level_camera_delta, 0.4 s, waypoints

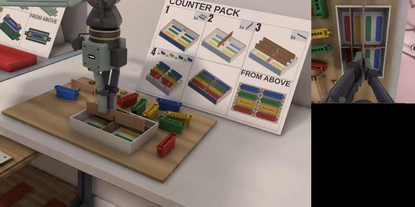R -80 345 689, 4 100 -2, -51 0 -86, 2. Camera 1236, 4 43 90, 100 -10 0

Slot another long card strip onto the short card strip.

R502519498502500503498
